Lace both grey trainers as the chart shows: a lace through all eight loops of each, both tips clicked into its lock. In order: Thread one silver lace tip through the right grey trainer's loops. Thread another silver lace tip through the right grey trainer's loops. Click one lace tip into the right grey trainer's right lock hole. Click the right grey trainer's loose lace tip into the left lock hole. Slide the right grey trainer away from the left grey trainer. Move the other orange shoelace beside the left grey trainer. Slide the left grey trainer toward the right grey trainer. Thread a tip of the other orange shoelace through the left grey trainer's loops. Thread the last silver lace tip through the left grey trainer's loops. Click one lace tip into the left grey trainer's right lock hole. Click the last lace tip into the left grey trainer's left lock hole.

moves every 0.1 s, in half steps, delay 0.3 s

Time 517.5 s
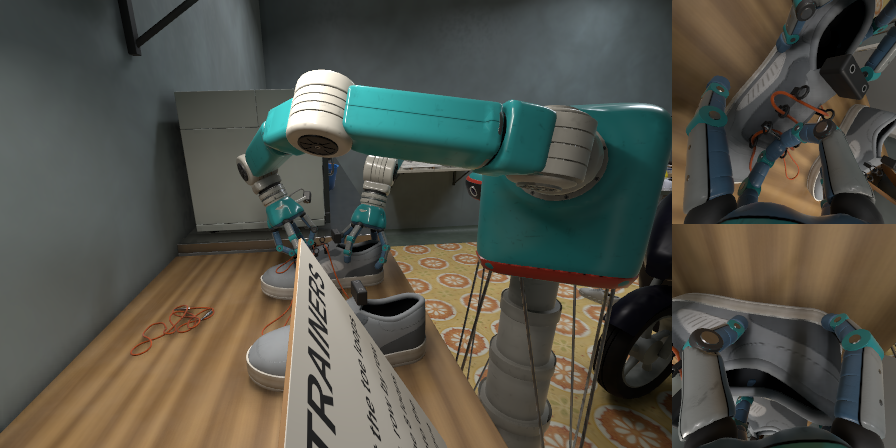C517 R512576424475591468582502443091t500443623i559500623m500548623r446500623e557514505 L481567418545587482589457516000t500505611i576500622m500493611r425500622e496497371

Ri456488494m493467492r548488487 L499496504506496501500
Ri456488494m493467492r548488487 L497494503512492503500
Ri456488494m493467492r548488487 L499494504517488506500
Ri456488494m493467492r548488487 L500496502523484507500
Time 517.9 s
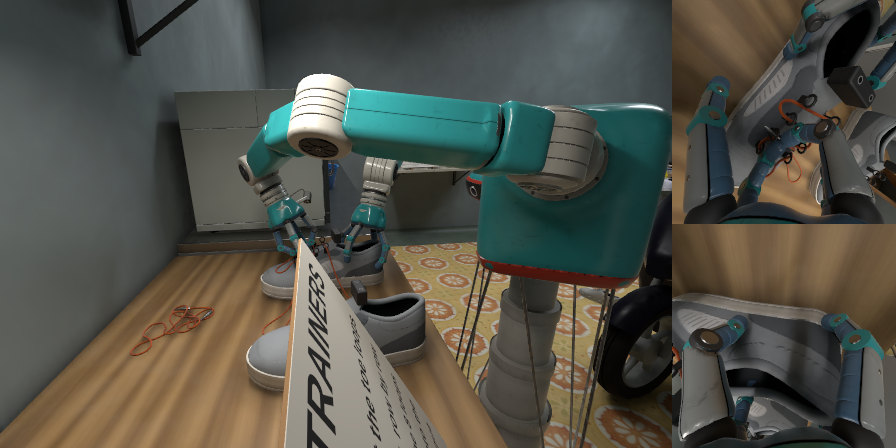C517 R512576424475591468582502442091t500443623i559500623m500548623r446500623e557514505 L481567420545588483589457516000t500505611i576500622m500493611r425500622e496498373

Ri456488494m493467492r548488487 L502498500523484505500
Ri456488494m493467492r548488487 L502498500516490503500
Ri456488494m493467492r548488487 Lt500485485i499500500m500525473
Ri456487494m493467492r548488487
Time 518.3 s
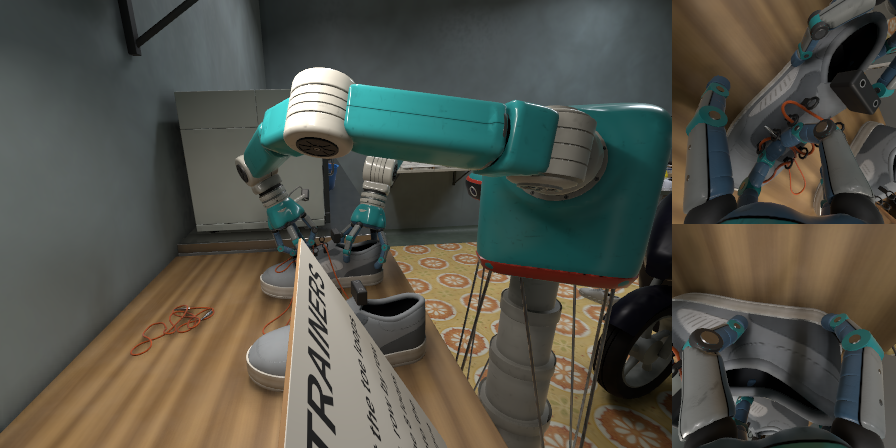C517 R512576424475591468581502442091t500443623i559500623m500548623r446500623e557514505 L481568421543590501589458519000t500505611i576500622m500493611r425500622e496497363

Ri456487494m493467492r548488487
Ri456487494m493467492r548488487
Ri456487494m493467492r548488487
Ri456487494m493467492r548488487 Lt500487488m500521479
Ri456487494m493467492r548488487 L502496498502498500500t500495496m500509493
Ri456487494m493467492r548488487 L503496497t500501500m500499500
